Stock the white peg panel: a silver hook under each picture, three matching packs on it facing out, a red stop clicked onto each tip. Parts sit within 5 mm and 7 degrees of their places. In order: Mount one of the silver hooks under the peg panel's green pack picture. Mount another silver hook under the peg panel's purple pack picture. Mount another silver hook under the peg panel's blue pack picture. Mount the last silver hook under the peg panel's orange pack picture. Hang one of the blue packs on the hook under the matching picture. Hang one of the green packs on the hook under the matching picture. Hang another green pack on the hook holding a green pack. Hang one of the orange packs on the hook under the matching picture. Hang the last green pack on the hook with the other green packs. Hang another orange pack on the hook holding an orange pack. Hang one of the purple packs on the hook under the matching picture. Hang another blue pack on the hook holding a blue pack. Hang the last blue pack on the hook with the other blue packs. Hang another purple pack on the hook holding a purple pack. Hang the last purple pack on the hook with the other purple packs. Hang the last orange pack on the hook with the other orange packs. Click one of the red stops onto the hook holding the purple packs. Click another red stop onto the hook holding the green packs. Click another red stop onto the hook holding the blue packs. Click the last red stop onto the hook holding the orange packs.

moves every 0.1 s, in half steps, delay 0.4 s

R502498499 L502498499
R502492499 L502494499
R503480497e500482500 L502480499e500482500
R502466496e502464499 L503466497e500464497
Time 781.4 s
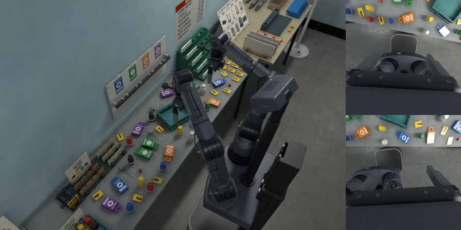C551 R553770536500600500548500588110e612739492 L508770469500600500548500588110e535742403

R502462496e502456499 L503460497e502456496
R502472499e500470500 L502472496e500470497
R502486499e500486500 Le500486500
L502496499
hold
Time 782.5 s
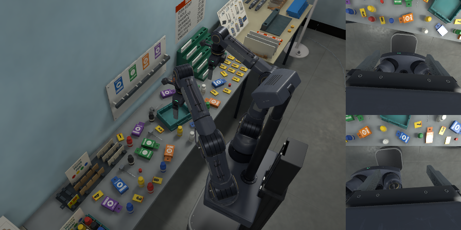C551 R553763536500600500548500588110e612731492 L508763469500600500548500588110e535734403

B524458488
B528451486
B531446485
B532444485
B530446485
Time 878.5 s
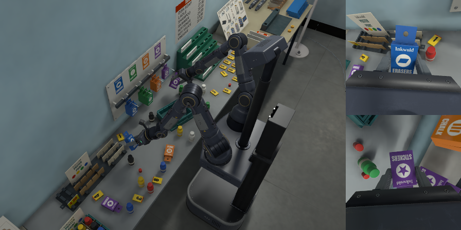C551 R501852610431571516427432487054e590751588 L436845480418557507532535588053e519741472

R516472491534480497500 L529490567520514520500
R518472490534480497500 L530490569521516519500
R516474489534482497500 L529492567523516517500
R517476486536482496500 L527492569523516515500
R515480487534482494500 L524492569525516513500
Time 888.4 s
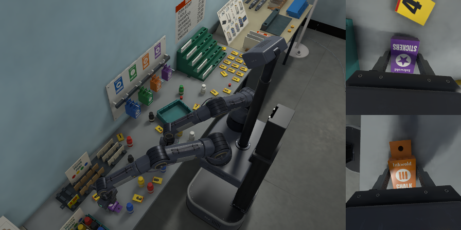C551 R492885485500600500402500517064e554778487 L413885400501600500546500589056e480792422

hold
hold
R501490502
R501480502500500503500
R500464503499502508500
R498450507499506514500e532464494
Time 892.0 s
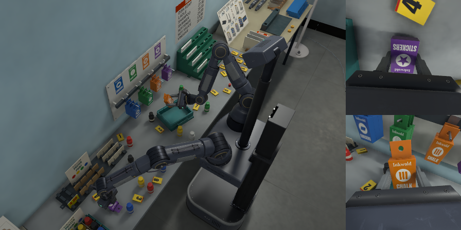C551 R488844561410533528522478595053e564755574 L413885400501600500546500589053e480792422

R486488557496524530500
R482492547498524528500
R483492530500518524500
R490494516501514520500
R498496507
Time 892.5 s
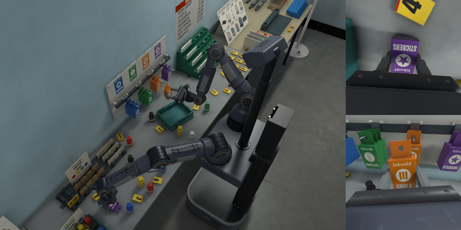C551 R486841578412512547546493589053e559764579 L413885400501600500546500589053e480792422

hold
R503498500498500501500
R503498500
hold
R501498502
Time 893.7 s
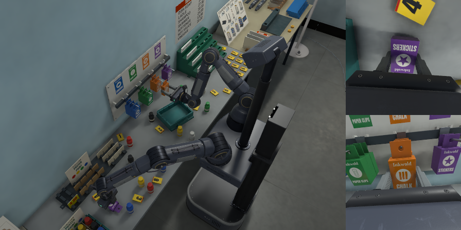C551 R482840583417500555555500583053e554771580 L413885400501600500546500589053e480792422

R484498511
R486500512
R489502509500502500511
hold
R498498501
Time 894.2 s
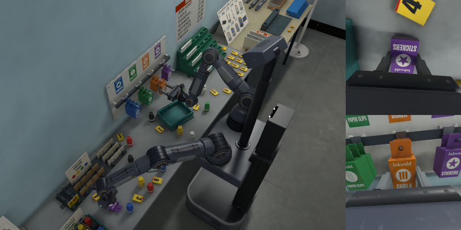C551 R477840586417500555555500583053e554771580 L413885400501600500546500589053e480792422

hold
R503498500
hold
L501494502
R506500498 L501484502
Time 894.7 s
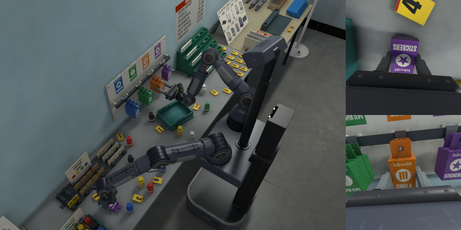C551 R475840588417500556556500583064e553772580 L413885400501600500546500589053e480792422

R512498495 L504470505
R522498489 L511450519501494504500
R531498484 L518436540504484507500
R543500479499500498500 L525438563509474511500
R551500480496500495500 L529450577512468514500
R556502497492502491500 L533462585513466512500
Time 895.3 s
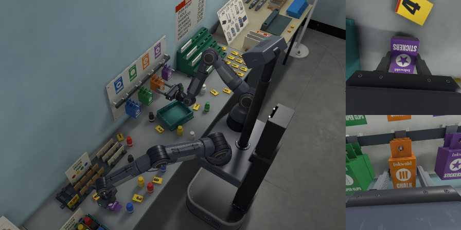C551 R476840587417500556556500583064e553771580 L413882401500600500545500589053e482787422

R558502519488504489500 L536466588513464512500
R556504534487504488500e550470528 L537470589516464513500
R552506540487504485466 L537472589518466511500
R551506544487504485500 L539474588519466510500
R549506545485504486500 L539478588519466510500
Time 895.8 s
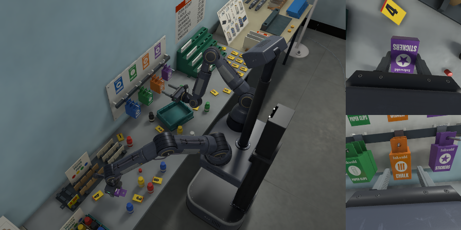C551 R486841583417505556556501583064e556768580 L419869417490599506524496597053e490769426

R550506546485504486500 L541478591519466510500
R550506546485502486500 L540480590521466509500
R552506545487502485500 L541480591522466507500
R551506544487504485500 L541480588522468507500
R552508542486504483500 L541480591523468509500
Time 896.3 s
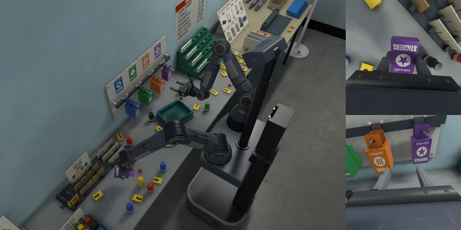C551 R501842594422524557560504580047e574758587 L429863442475595517491480598053e503752432

R554508541485504486500 L541482588525468508500
R555508540485504486500 L543484590526468506500
R555508537485504486500 L543484590525470505500
R557508536486504483500 L543484590527470503500
R558508534486504483500 L543484590528470505500
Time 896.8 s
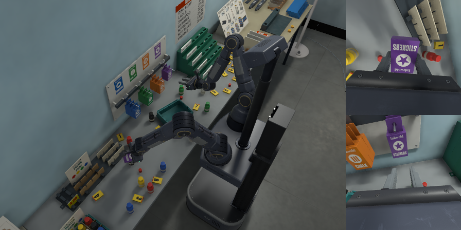C551 R514845606428541555563505578030e591750587 L440858466462589525465461585053e511745437

R560508533487504485500 L544486589530472504500
R559508531485504486500 L544486589530474504500
R560508530485504486500 L544486589531474502500
R562510529485504486500 L544486589531474502500
R562510526487502485500 L544486589533474501500
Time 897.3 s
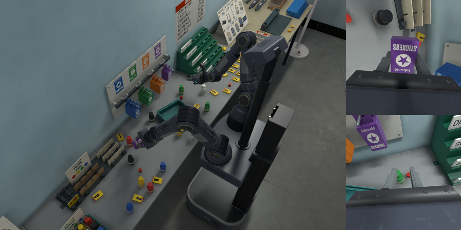C551 R528847615436557551566507575030e605744583 L450854489450580533446441560053e514743441

R561510525487502485500 L543486587531476502500
R562510523487504485500 L544486589533476501500
R564512522485504486500 L544486586534478500500
R564512522485504486500 L543486584535478501500
R567512519487504485500 L546488587535478501500e471530580
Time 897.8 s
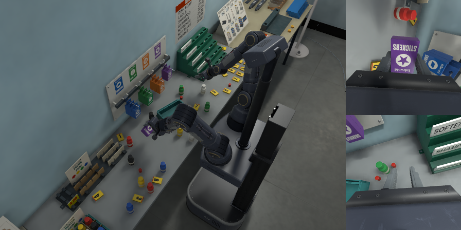C551 R544850623446571545569507572030e614741578 L462851512440569541436428527053e507746448

R564512516487504485500 L546488587537480500500e476532586
R567512517486504483500 L546488587537482500500e478538588
R566512515487504485500 L543486584536482499500
R566514512487504485500 L546488584537484497500
R567516511485504486500 L546488584538484499500
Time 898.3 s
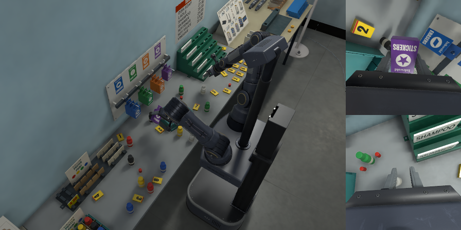C551 R560853628457583537572507569030e620741576 L473848535431555546434425491053e500753467

R564516511485502486500 L546488584538486499500
R566518509487504485500 L546488587538486499500
R565518508487504485500 L543488584539488496500
R565518505487504485500 L544490586540490497500
R564520504487504485500 L542488585540492497500
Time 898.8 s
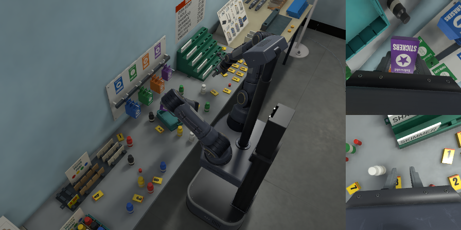C551 R577857632470592527575506565030e621741577 L485845558424540551437435457053e498764489

R562524502487504485500 L542488585540492497500
R558526500485504486500 L539488585539492496500
R550528500485504486500 L537490587540494497500
R540528497487502485500 L532490586541496496500
R529526497487502485500 L521490582541498496500
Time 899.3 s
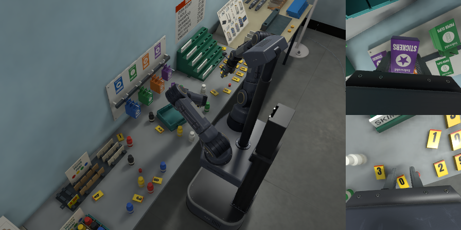C551 R594863634483597516578503562030e621743581 L496843581419524554441457432053e504777509

R520522496488502486500 L507490573539498496500
R510514497492502491500 L495492546531500497500
R503508495495502494500 L490494525524500498500
R502502496 L491496508513500500500
hold
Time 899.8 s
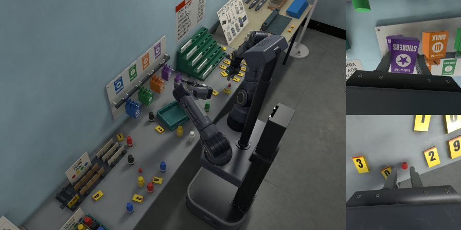C551 R605870634496600503580501560030e617748588 L504841604417507555444487418053e514791523

hold
R500498497 L500498497500502500500
hold
hold
hold
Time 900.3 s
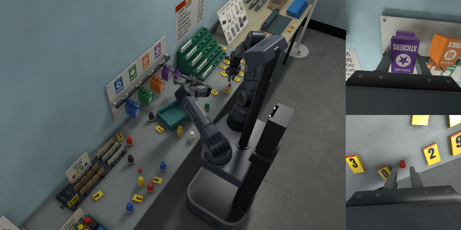C551 R606872634500600500581500559030e616749590 L503840609417500555444500417053e514794525

R499498496 L500496494
L499498493
R499498496
hold
hold
R500506497 L491494505503498500500
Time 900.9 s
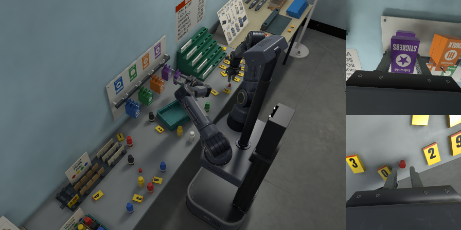C551 R605872634500600500581500559030e616749590 L503840609417501556444500417053e514794524

R502518496 L481492511
R502530496 L478494511
R500534494 L482496507
R499534496 L487496506
R500530497 L487496506
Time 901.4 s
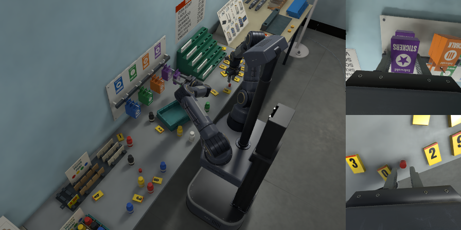C551 R605874634500600500581500559030e615750591 L500840610417500555445500417053e514794524

R500524497 L485498507
R500518497 L484498509
R500512497 L484498509
R502506499 L485500507
R502502499 L491502502
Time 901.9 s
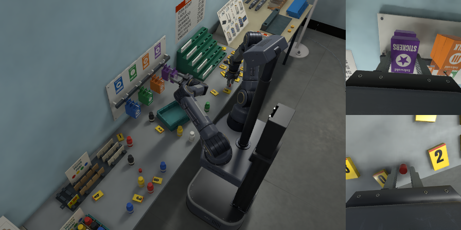C551 R605883633500600500581500559030e614755596 L496839613417500555445501417053e513795524

hold
R500498497
R500498497500500500470 L500498497500500500511
hold
hold
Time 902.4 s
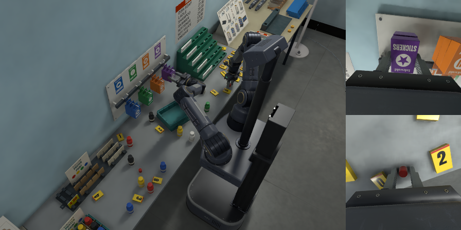C551 R605885633500600500581500559030e613756598 L493840615417500555445500417053e512796524

hold
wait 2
L502498496
L506498495
L509498492
L515500487499498493500
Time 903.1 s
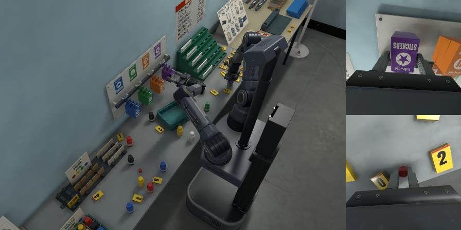C551 R605885633500600500581500559019e613756598 L493840615417500555445500417064e512796524

L520502483497494484500
L523504480495492475500
L524506479494490468500
L525506476491488465500
L527508477490486464500
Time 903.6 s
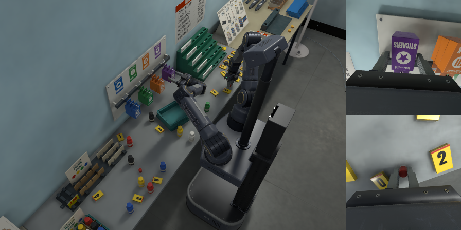C551 R605885633500600500581500559019e613756598 L495840613416503555445502416064e512795524

L526512478490486464500
L524516479493488464500
L524520479493488464500
L523524480491488465466
L517528483491488465500
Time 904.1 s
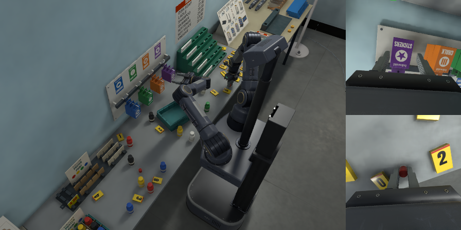C551 R605885633500600500581500559019e613756598 L502842608416531544456510411064e511793522

L514532485491488465500
L512534487493488464500
L512536490492486462500
L508534491491486465500
L506534492491488465500
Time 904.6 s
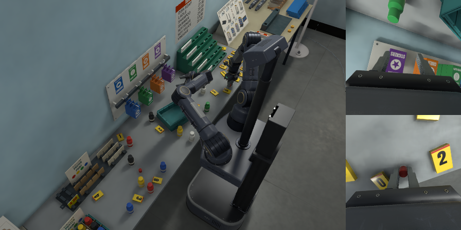C551 R605885633500600500581500559019e613756598 L507849604427560532470514406053e508795521

L506534492493488464500
L506532495493488464500
L506532495491488465500
L506532495493488464500
L508532493493488464500
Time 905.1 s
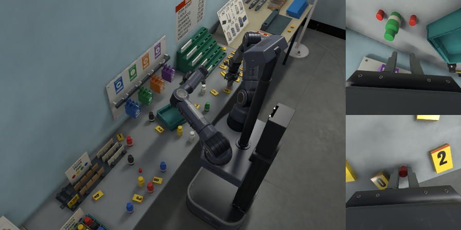C551 R605885633500600500581500559019e613756598 L510858602447583519486514402030e506801521

L506530495493488464500
L509528495491488465500
L509522495491488465500
L509516495494490471500
L505508496496494480500
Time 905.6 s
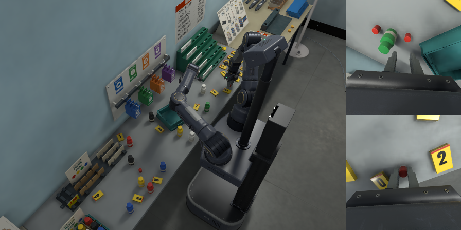C551 R605885633500600500581500559019e613756598 L511867601475596508501508400030e504809521

L503504497498496489500
hold
L503498497500500500500
hold
hold
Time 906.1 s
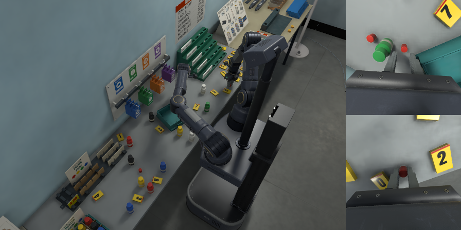C551 R605885633500600500581500559019e613756598 L513872600498600501510501401030e505814522

hold
L499510496
L499526496
L499538496
L500542497
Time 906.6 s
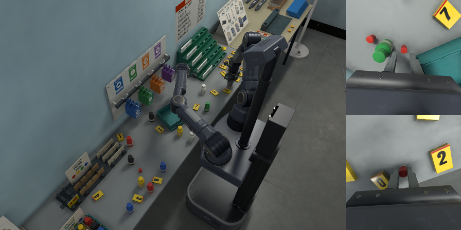C551 R605885633500600500581500559019e613756598 L513872600500600500511500401030e506814522

L499538496501500502500
L499532496
L500520497
L502510499
hold
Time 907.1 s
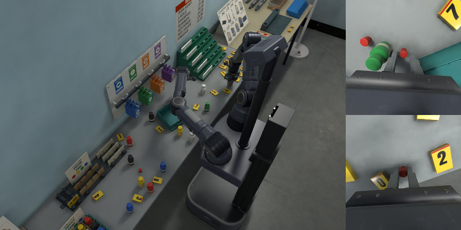C551 R605885633500600500581500559019e613756598 L513881600500600500511500401030e506818522

L500500497
L500500497500500500470
hold
hold
hold
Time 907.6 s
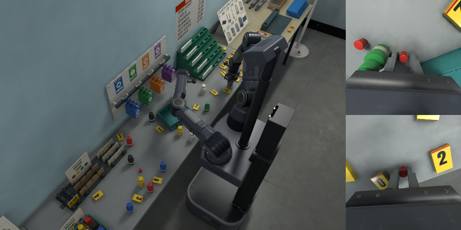C551 R605885633500600500581500559019e613756598 L513885600500600500511500401030e506820522

hold
hold
R500496497 L500496497
R500484497 L500488497
R499470498 L502474496
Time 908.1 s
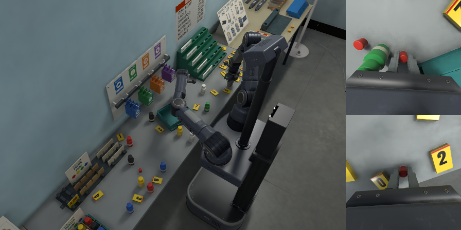C551 R605885633500600500581500559019e613756598 L513885600500600500511500401019e506820522

R483450502504500505500 L499456493504502507500
R464436504509498511500 L494440490506504516500
R438434508516498518500 L489432481508506525500
R420440511519498526500 L484432472510508531500e468458472
R410448511520498530500 L480438462512508532500
R406450510522498531500 L479440457513508534500
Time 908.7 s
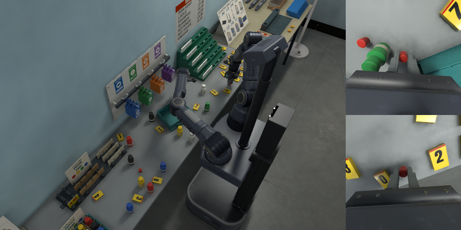C551 R603878634498600502581501559019e615751591 L512879600496600502510502401019e503815520

R404452508523498530500 L477444451513508534500
R403456504523498530500 L474448448511508535500
R402458500522498531500 L473450447511508535500
R404458495522498531500 L473452447511508535500
R404456493523498530500 L472452442513508534500
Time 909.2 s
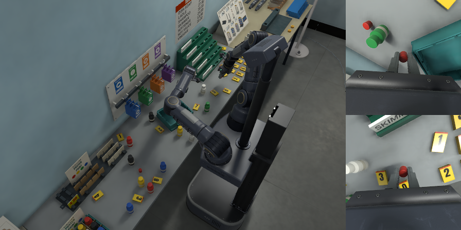C551 R581863637475595519578509561019e619745583 L508862591469594514501514401019e494803510

R402456490523498530500 L471454441513508534500e480462452
R403458483522498531500 L469456442513506534500e482468455
R407460477520498530500 L467460444511506535500
R408458473523498530500 L467460444511508535500
R408456463523496530500 L465460443511508535500
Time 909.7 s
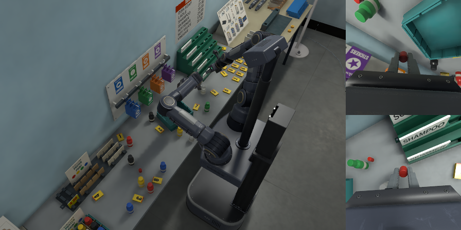C551 R556853637451579536574516565019e624746584 L500850578444578527487524404019e487791498

R414456455522496531500 L462460443513508534500
R419456448522498531500e480546551 L460460444513508534500
R427458439523498530500 L457462447513508534500
R436458434523498530500 L453464451511506535500
R442458423524498532500 L444466456513506536500
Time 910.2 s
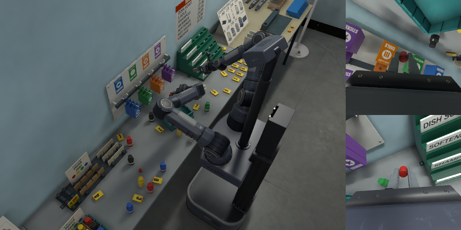C551 R532842631432555548568522570019e625754594 L491839564425554540472529408019e484781485

R451460424523498530500 L440470467514508535500
R454466434522498531500 L442474484513508534500
R457470453520498530500 L448478500513508534500
R465480477518498524500e448564531 L464486510511506528500
R476488497514500517500 L478492508507504520500
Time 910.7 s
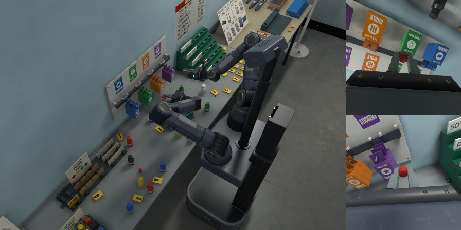C551 R514832614420524555560524576019e612767606 L479830552416524550457528414019e482776471

R490494503508500509500 L494494505505502512500
hold
L502498499
hold
hold
